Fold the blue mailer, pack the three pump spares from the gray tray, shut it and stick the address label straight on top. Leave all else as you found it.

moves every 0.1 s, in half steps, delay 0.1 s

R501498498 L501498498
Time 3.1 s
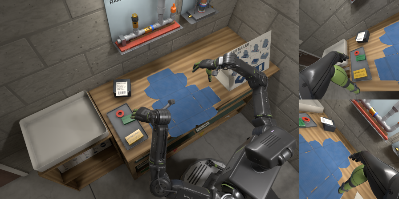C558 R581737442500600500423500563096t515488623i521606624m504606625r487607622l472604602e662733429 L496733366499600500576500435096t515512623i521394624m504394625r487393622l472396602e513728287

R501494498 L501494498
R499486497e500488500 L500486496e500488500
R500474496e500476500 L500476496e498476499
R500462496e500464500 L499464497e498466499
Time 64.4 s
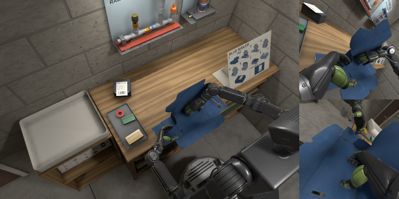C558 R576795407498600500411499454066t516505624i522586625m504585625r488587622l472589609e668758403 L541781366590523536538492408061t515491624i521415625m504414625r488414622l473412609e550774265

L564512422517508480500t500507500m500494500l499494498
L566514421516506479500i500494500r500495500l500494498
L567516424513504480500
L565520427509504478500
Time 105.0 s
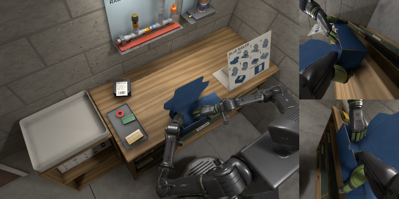C558 R589796397492600503401492510096t515490623i521605624m504606625r488607622l472605602e690742412 L543794393469581550414498449004t518461622i522442624m505442624r488442622l473441610e523760286

Rt499501500m504485504
Rt499502500
hold
Lt503478490i499512495m500505497r500504498
Rt499502500m503485503 L502498504503500499500t503483493i499509496m499504498r500503499
Rt499502500 L502500504506500502500t502487496i499506498m499503499
L503504502511498505500t502490497i499505499m500502500r500502499
L502510501515498507500t502492498i499504499m500501500
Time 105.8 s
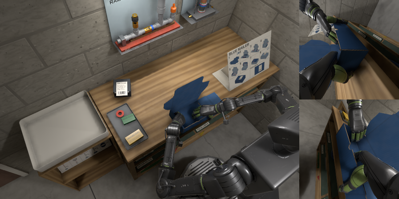C558 R589796397492600503401492509096t516492623i521605624m504606625r488607622l472605602e690742412 L543794393468579552414499449005t518462623i521442624m504442624r488442622l472441610e523760286

Rm503486503 L502516501516500508500t502493497
L501520503515500510500t502494498i499503499m500501499r500501500
L500524500514500509500t497494498i500501500m500499500r500501499
L500526500510502506500
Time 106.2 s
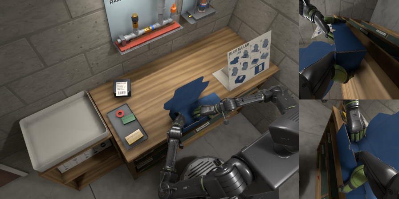C558 R589796397492600503401492509096t516492623i521605624m504607626r488607622l472605602e690742412 L543793394464572559414500448007t520464623i521443624m504442624r488442622l473441610e525761282

L498528499t496494498
Li500500499
hold
Rm503484502 L498528499508502505500t497494498
hold
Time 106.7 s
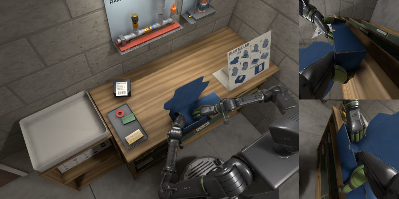C558 R589796397492600503401492509096t515492623i521605624m504607625r488607622l472605602e690742413 L544793394463572560415500448008t519465624i521442624m504441624r488442621l473441610e525762282

Lr500499500
hold
hold
hold
L498530499
hold
Rm503483503 L499532497
hold
hold
hold
hold
Rm503482504
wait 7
Rm503482503
hold
hold
hold
hold
Rm503482502
hold
hold
hold
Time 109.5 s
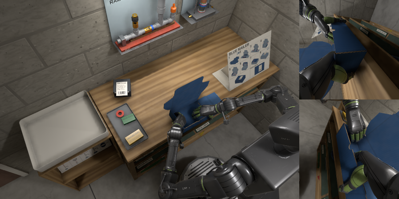C558 R589796397492600503401492509096t515492623i521605624m504607625r488607622l472605602e690742413 L544793394463572559415500448008t518465623i521442624m504441624r488441621l473441610e526762282

Rt499500500m503481503
Rt499500500
Rt500501500
Rt500501500
hold
hold
Rt499500500
hold
hold
hold
hold
hold
Rm503480503
hold
hold
hold
hold
hold
hold
Rm504480504
hold
hold
Rt498500500
Rm503480503
hold
hold
Rm503480502
Rt499501500
hold
hold
hold
hold
hold
hold
hold
hold
hold
Rt500501500
hold
hold
Rt499500500
hold
hold
Rm503480502
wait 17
Rt498500500
hold
hold
hold
hold
Rt499501500
hold
hold
hold
hold
hold
hold
hold
Rt498500500
L498534499t499488497i500503500m500501500
L498536499t499486495i500504499m500502499r500501500
Rt499501500 L498538499t499485495i500505499l500501500
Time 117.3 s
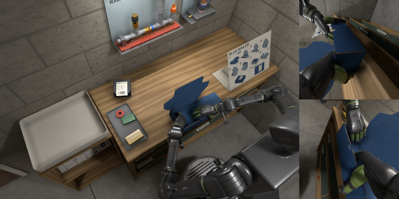C558 R589796397492600503401492509096t515491622i521605624m504607625r488607622l472605602e690742413 L544793394463572559415500448008t518465624i521443624m504441624r488441621l473441610e526762282

Lt499485495m500502500
Lm500502500
L498540499r500501500
Rm504480503
hold
L498538499r500501500
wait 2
Lr500501500
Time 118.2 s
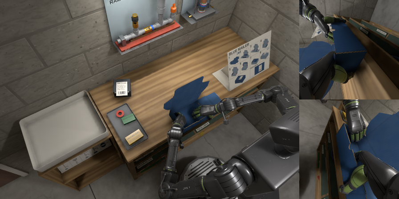C558 R589796397492600503401492509096t515491623i521605624m504607625r488607622l472605602e690742413 L544793394463572559415500448006t518464624i521444624m504443624r487443621l473442610e526762282

L498540499
hold
Lr500502499
L498538499
hold
hold
hold
hold
hold
Rt500500501m503479502
Rt500500501
Rt500501500
Rt500501500
Rt499501500
hold
hold
Rt499501500m503479503
hold
hold
hold
hold
hold
hold
Rt498500500
hold
hold
hold
Rt499501500
hold
hold
hold
Rm504478503
hold
hold
hold
Rm503478503
hold
hold
hold
hold
hold
hold
hold
hold
hold
hold
hold
hold
Rm503478502
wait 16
Rm503479503
hold
hold
hold
hold
hold
hold
hold
hold
hold
hold
Rm504479502
hold
hold
hold
Rt498501500
hold
hold
hold
Rt499500500
hold
Lt499487496i500503499r501501500
L498534499508504505500t499489497i500502500m501500500
L497528498505506503500t499490497i500501500m500499500
L497522498506506499500t499491497r500501500
L496518500508506498500t499492497i500501499
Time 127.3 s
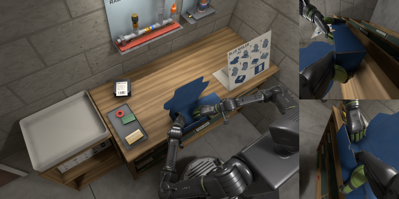C558 R589796397492600503401492509096t515492622i521605624m504606625r488607622l472605602e690742413 L544794394465573558414500449006t517464624i521443624m504442624r488443621l473442610e525761282

Rm503479503 L496518500510508499500
L496522500511508502500
L494528498511506505500t499492498
L495532497511506505500
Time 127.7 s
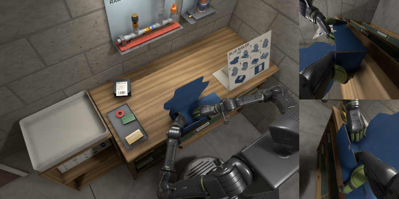C558 R589796397492600503401492509096t515492622i521605624m504607625r488607622l472605602e690742412 L544793394467573560413502450008t517466624i521444624m504442624r488444621l473442610e524760282

L495534497511506505500i499500500
L495536497
Rm503478502
hold
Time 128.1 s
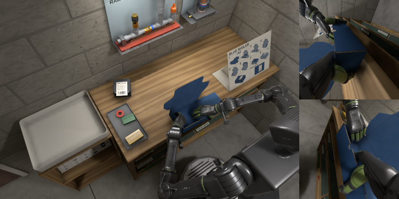C558 R589796397492600503401492509096t515492622i521605624m504607625r488607622l472605602e690742413 L544793394466572561414502449008t518466624i520444624m504442624r488444622l473442610e525761281

hold
hold
Rm503478502
hold
hold
hold
hold
Rm503477502
hold
hold
hold
Rt500501500
hold
hold
Rt499500500
hold
hold
hold
hold
hold
hold
hold
hold
hold
Rm502477503
hold
hold
hold
hold
hold
hold
hold
Rm503476502
hold
hold
hold
hold
Rt498500500
hold
hold
Rt499501500
hold
hold
Rm504476502
hold
hold
hold
hold
hold
hold
hold
hold
hold
hold
hold
hold
Rm503476502
hold
hold
hold
hold
hold
hold
hold
hold
hold
hold
hold
Rm503475502
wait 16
Rt499500500
Rt500500501m502475502
Rt500500501
Rt500501500
hold
hold
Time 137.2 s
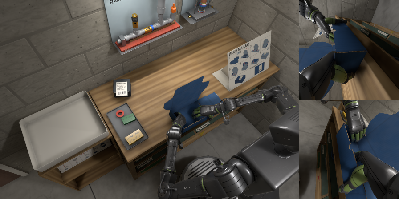C558 R589796397492600503401492509096t516492623i521605624m504606625r488607622l472605602e690742413 L544793394466572561414502449008t518466624i520443624m504442624r488444622l473442610e525761281

hold
Rt499500500
Rm503475502
hold
hold
hold
hold
hold
hold
Rt498501500
hold
hold
Rm504475502
Rt499500500
hold
hold
hold
hold
hold
hold
hold
hold
hold
hold
hold
hold
Rm503475502
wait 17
Rm502474502
hold
hold
hold
hold
hold
hold
hold
Rm503474502
hold
hold
hold
hold
hold
hold
hold
Rm504474502
hold
hold
hold
hold
hold
hold
hold
hold
hold
hold
hold
hold
Rm503474502
hold
hold
hold
hold
hold
hold
hold
hold
hold
hold
hold
hold
Rt498500500m502474502
hold
hold
Rt499501500
hold
hold
hold
hold
Rm503474502
hold
hold
hold
hold
hold
hold
Rm504474502
hold
hold
hold
hold
hold
hold
Rt499500500
hold
Rt499500500
Rt500500501
Rt500500501
Rt500501500
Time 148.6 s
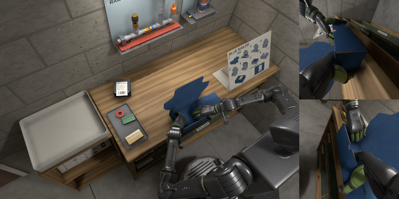C558 R589796397492600503401492509096t515491622i521605624m504606625r488607622l472605602e690742413 L544793394466572561414502449008t518466624i520443624m504442624r488444622l473442610e525761281

hold
Rm502477502
Rt499500500m501480503
Rm501484503
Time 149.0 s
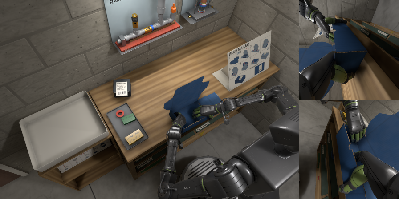C558 R589796397492600503401492509095t516492622i521605624m506599625r488607622l472605602e690742413 L544793394466572561414502449008t517466624i520443624m504442624r488444622l473442610e524761281

Rt498500500m501486503
Rm501488503
Rm500489503
Rm500491503
Rm500492503
Rm500493503
Rm500495503
Rm500496503
Rm500497503
Rt501500500m500499502
Rm500500502
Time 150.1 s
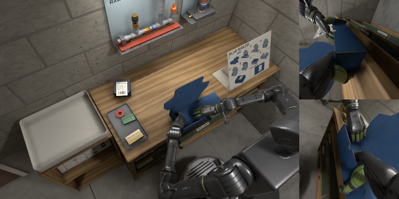C558 R590796397492600502401492508096t515492622i521605624m504600626r488607622l472605602e690742413 L544793394466572561414502449008t517466624i520443624m504442624r488444622l473442610e524761281

Rm500501502 Lt499489497i500501500
R504534500495502482500t500499500m500502502 L495532497510506504500t499485495i500503499m500501500r500502499
R504534498495506482500t500497501m500503502 L495528497505506503500
R502534497496510483500t500496500m500504502 L496522500503504502500t499484495i500504499m500502500l500501500
R503534495495510485500t500497500m500505502 L496516500503504502500t500485495
R502534497495508485500m499506502 Lr500501500
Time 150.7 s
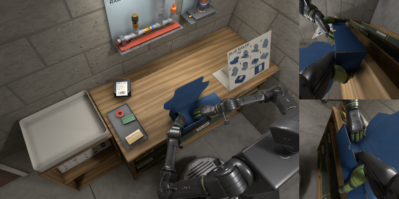C558 R590796396492600502401492511096t515489623i521605624m505601626r488607622l472605602e690743412 L544794394466573559414501449006t516465624i520444624m504443624r488444621l473442610e524761282

R504532498495506482500m500505502 L497516501
R504532498495504482500m499504501 L497520501508504503500
L497524501510504504500r500502499
L497528498510504504500
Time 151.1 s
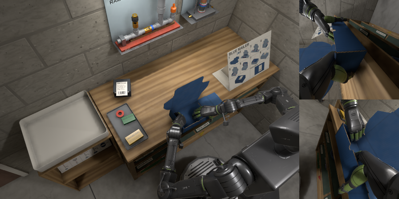C558 R590796396492600502402492516096t515488623i521605624m504609625r488607622l472605602e690744411 L544793394465573559414500449006t517464624i520444624m504443624r487444622l473443610e524761282

Rm500497503 L497532498510504504500
Rm500494503 L497534498510504504500
Rm500492503 L497536498
Rm500489503
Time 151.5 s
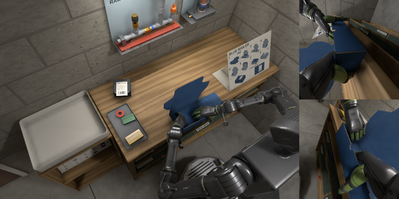C558 R590797395493600502402492516096t515487623i521606624m504615624r488607622l472605602e690744411 L544793394465572560414501448006t517465624i520444624m504443624r487444621l473443610e525761281

Ri499500500m500487504
Rm500485504
Rm500484504
Rm501482504
Rm501481504
Ri500499500m501479504
Ri500498500m501478504
Ri500497501m501477504
Ri500497501m501476504
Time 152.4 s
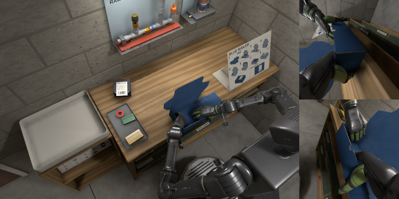C558 R589797396493600502401492515096t515487623i521604624m503613624r488607622l472605602e690744411 L544793394465572560414501448006t517465624i520444624m504443624r487444621l473443610e525761282

Ri500495501m501475503
Ri500494502m501474504
Rm501474503
Ri500494502m501473503
Ri500494501m501473503
Ri500494501m501474503
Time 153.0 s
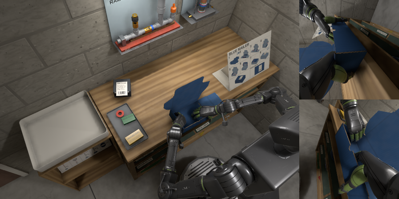C558 R588797396492600502401492515096t515488623i521601626m504609624r488607622l472605602e689744412 L544793394465572560414501449006t517464624i520444624m504443624r487444621l473443610e525761282

hold
Ri500494501m501477502
hold
Ri499494501m500479502 L497534498510504506500
hold
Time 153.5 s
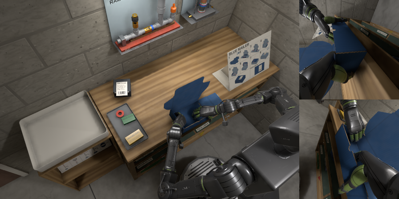C558 R588796396492600502402492515096t515488623i521597626m505604625r488607622l472605602e689744412 L544793394465572560414501449006t517464624i520444624m504443624r487443621l473443610e525761282

Rm500480502
L497532498
Ri500494502m500481503 L497530498507504504500
Rm500482503 L497524498502504501500
Ri500496501 L497516501498502499500t500487495
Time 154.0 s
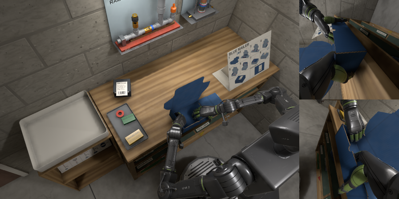C558 R588796395492600502402492515096t515488623i521596627m504604625r488607622l472605602e689744412 L544794394465573559414500449005t516464624i520444624m504443624r487443621l473443610e525761282

Ri500499500m500483503 L499510502495502497500t501494498i500502499r500501500
Ri500501499 L501506503493502496500t501501500i500500499m500499500r500499500
Ri500502499m500485502 L501504503493500496500t501503500i500498500m500498500r500498500l500497500
Ri500503499 L502504504495500497500t501505500i500496500m500495500r500496500l500495500
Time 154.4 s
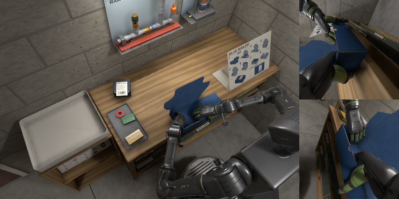C558 R588796396492600502402492515096t515488623i521596627m504603626r488607622l472605602e690744412 L544794394467577554414499449007t516465624i520443624m504442624r487443621l473443610e524760284

Rm500486502 L501504503497500498500t500509500i500490501m500490500r500494500l500488500
L501500503r500490500
Rt500501500m499487503 Lm500495501
Li501496501l500497499
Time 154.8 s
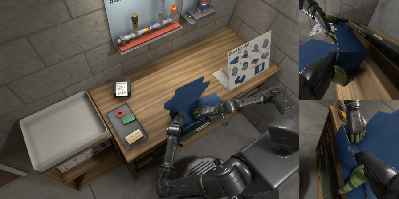C558 R588796396492600502401492515096t515488623i521598626m505604625r488607622l472605602e690744412 L544794394468579552414499449025t516474624i520434625m504433625r487434621l473431610e523760285

Rm499488503 Lt499500501
Rt500499500 Li501499500l500499500
Ri500499500m499488503
Rm499489503
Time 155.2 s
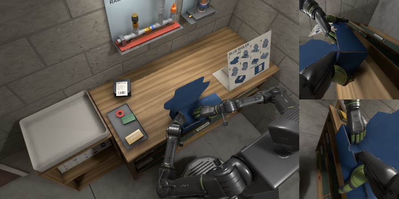C558 R588796395492600502401492515096t515488623i521598626m504604625r488607622l472605602e690744411 L544794394468579553414499449027t515474625i521432625m504433625r487431621l473429609e523760285

hold
Li500500501
Rt500501500m499490503 L500502500502500501500t500499500i500501501m500501500r501502500l500502500
Ri500498500 L498500499503500502500
Ri500498501m499491503 L496502500508502505500t500496499i500501500r500504500l500504500
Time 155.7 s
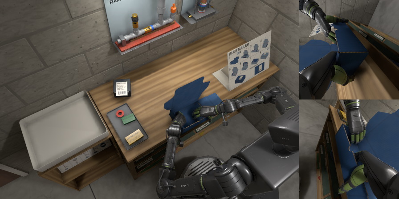C558 R588796395492600502401492515096t515488623i521598626m504604625r488607622l472605602e690744411 L544794394468578554414500449025t515473625i521433626m504433625r488433621l473431609e524760285

Ri500498501 L496504500516502508500t501492498i500504499m500502499
Ri500497501 L497508498516502508500t501491498i500504499m500503499
Rm499491503 L498518496512502507500t500492498i500504499r500501500
Ri500498500m499491503 L495524497508502505500t499504501i500501500m500501500
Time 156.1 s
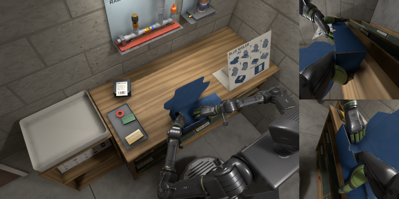C558 R589796395492600502401492515096t515488623i521597626m504605626r488607622l472605602e690744411 L544793394465571561414501450016t516467623i521436625m504436625r487435621l473433609e524761282

Ri500498500m499491503 L496530495507502504500t499501500m500499500r500504500l500504500
Rm499491503 L496536495t500496499i500502500m501500500r500504500
L496540495t500493498i500503499m500501500r500499500l500499500
L496542495r500502500l500502500
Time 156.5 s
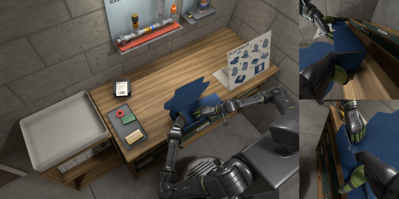C558 R589796395492600502401492515096t515488623i521597626m504606626r488607622l472605602e690744411 L544793394465571561414501449015t515467623i521438625m504436625r487439621l473437609e525761281

Rm499491502 Lt500503501i500498501m500500501r500497500l500497500
Lt501504501
Ri501497501 Lt501504502i500497501
L493540496t501502501
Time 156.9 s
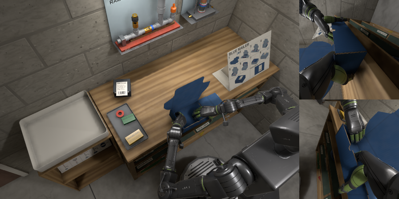C558 R589796395492600502401492515096t515488623i520597626m504606625r488607622l472605602e690744411 L544794394465572560414501449018t515470624i521437626m504436625r487436621l473434610e525761282

hold
Lt500499500
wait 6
Ri501498500
hold
hold
Rm498491502
Ri500497501
hold
Ri500496501
hold
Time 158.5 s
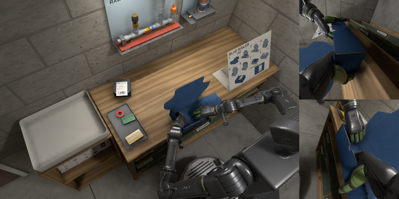C558 R589796395492600501401492515096t515488623i520597626m504606625r488607622l472605602e690744412 L544794394466572560414501449019t515470625i521436625m504436625r487436621l473433610e524761282

Ri501496501
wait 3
Ri501495501
hold
Ri501496501
hold
hold
Ri502497500
Ri502498500
Rm499490502
Ri501496502 L493538496510502506500
Ri501495502 L493534496508502505500
Ri501496501 L493524496507502504500t500502500i500498500m500499500r500499500l500499500
Ri501499500 L495512497502502504500
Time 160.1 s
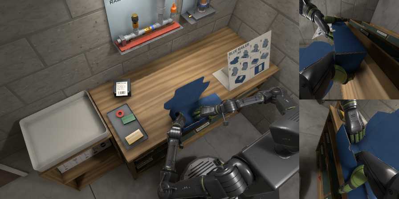C558 R589796395492600501401492515096t515488623i521597627m504607625r488607622l472605602e690744412 L544794394466573560414501449019t515470625i521436625m504436625r487436621l473433610e524761282

Ri501502499 L499498494497502501500t500503500i500497500m500497500r500497500l500498500
Ri501505498 L505486489493502496500m500498500
Ri501507498m498492502 L512476481486500489500t500502500i500498500m500498500r500497500l500497500e493494503
Ri502509497 L517476473478498486500
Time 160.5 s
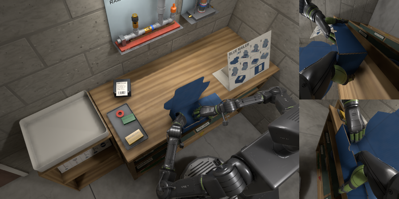C558 R589796395492600501401492515096t515488623i521595627m504605625r488607622l472605602e690744412 L545793392468577555414499450024t515473625i521434625m504434625r487433621l473432610e523760283

Ri502511496m499493502 L523480467474500486500m500499500
Ri502512496 L522486465472500485500
Ri502513495 L519492467475500487500
Ri502514495 L513496475485500490500
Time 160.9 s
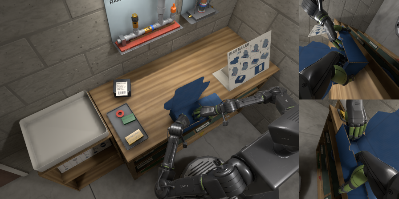C558 R589796395493600501401492515096t515488623i521597627m504607625r488607622l472605602e690744412 L550789384476589539414499449026t515474625i521432625m504432626r487431622l473430609e521758285

Ri501512495 L510498485492500495500
Ri500507497m498492503 L506500490
Ri499501500m498493504 L504500493
Ri499498501
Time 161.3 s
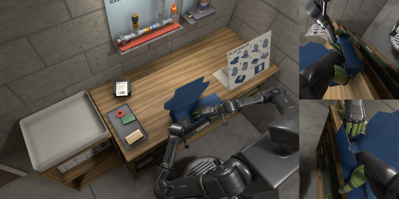C558 R589796395492600502401492515096t515488623i522608623m504606624r488607622l472605602e690744411 L552788380480593532414499449026t515474625i521432625m504432626r487431622l473430609e520757284

hold
Rt499500500
hold
Rt499500500m500492504
hold
Rm500493504
hold
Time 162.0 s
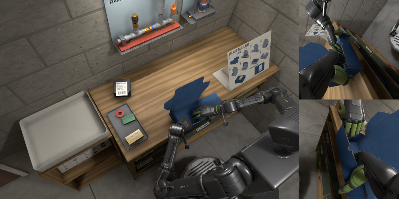C558 R589796395492600502402492515096t515488623i521606624m504606626r488607622l472605602e690744411 L553788379480593532414499449026t515474625i521432625m504432626r487431622l473430609e520757284

hold
hold
Rt500501500
Rt500502500m500493503
Rt500503500
Rt500504500m500494502
hold
Rt500502501
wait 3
Rt499501500
hold
Rt499500499
hold
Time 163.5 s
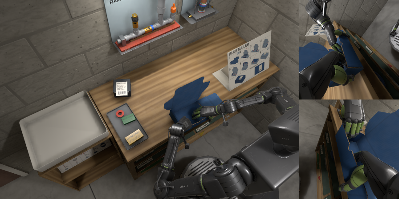C558 R589796395492600502402492516096t516493624i521606624m504606625r488607622l472605602e690744411 L553788379480593532414499449026t515474625i521432625m504432626r487431622l473430609e520757284

Rt499500500
Rt500499500
hold
hold
Rm499494503
hold
hold
Li500499500
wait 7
Li500501500
hold
hold
hold
hold
Rm500494504 Li501499500
hold
hold
Rm500494503
hold
hold
hold
Rm500495502
hold
hold
Rt499501500 Li499500500
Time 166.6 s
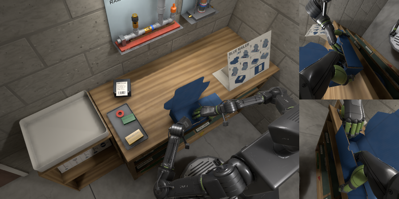C558 R589796395492600502402492516096t516492623i521606624m504606625r488607622l472605602e690744411 L553788379480593532414499449026t515474625i521432625m504432626r487431622l473430609e520757284

hold
hold
Rt499500500m499495502
hold
Li501500500
hold
hold
Rm500494503
hold
hold
Rm499494504
hold
Rt500501500
Rt501500500 Li500499500
hold
hold
Rt499500500
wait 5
Rm500495502
hold
Li500500501
hold
Li500501500
Rm500494503
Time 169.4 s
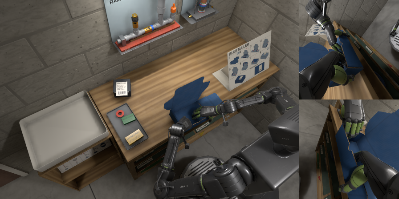C558 R589796395492600502402492516096t516492623i521606624m504607625r488607622l472605602e690744411 L553788379480593532414499449027t515474625i521432626m504432626r487431622l473430609e520757284

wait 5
Rt499501500
Li501499500
Rm499494504
Rt499500500
hold
hold
hold
hold
Rm500494502
Li499500500
L496502507503500502500
L490504515507500504500t500499500i500501500m500501500r500501500l500501500
L483506527514500509500
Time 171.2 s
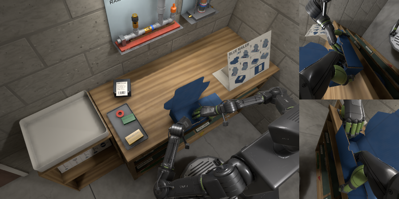C558 R589796395492600502402492516096t515492623i521606624m504606625r488607622l472605602e690744411 L553788379480592532414499449027t515474625i521432625m504432626r487431622l473430609e520757284

L475506539521500511500t500498500r500502500l500502500
L473510542526502514500i500501500m500501500
R510530504495498482500 L473516542528502515500r500503500l499503500
R508532505 L479518534528502515500t500494498i500503499m500502499
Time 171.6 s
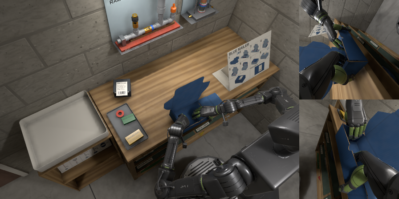C558 R589796395492600502402492515096t515492623i521606624m504606625r488607622l472605602e690744411 L548790387473585545414499449024t515472625i521433625m504433626r487433621l473431610e521758284

R508532505496498483500m499494503 L481518526526500514500t500498500i500503500m500503500
Rt500500501 L488514516520500510500t500495499i500502500m500501500
Rt501500500 L492508509513500506500t501493498i500503499m500501499
L494504506507500504500t500501500i500501500m500501500
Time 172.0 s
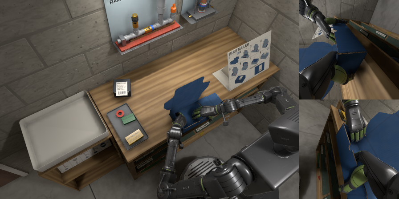C558 R589796396492600502401492513096t515492623i521606624m504606625r488607622l472605602e690744412 L544793393465572560414500450018t515469624i521436625m504436625r487435621l472433610e524761281

hold
Lt499505502i500499501m500500501
Rt499500500 Lt500503500
Lt500501500
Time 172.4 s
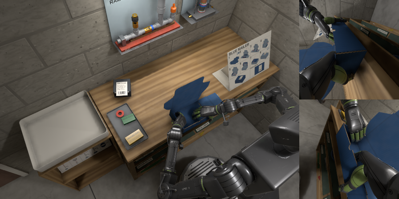C558 R589796396492600502401492513096t516492623i521606624m504607625r488607622l472605602e690744412 L544792393464569562414500450018t515470625i521437625m504436625r487435621l472433610e525761280

hold
hold
hold
hold
Rm499493503
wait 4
Rm499493504
hold
hold
hold
Rm499493503
Lt500499500i500501500m500501500r500501500l500502500
L496508502t500496499i500503499m500502499
L496510502t500498500i500503500m500503500r500502500l500503500
Rt501500500m498492502 L497514501502500501500t500498500i500502500m500501500r500504500l500503500
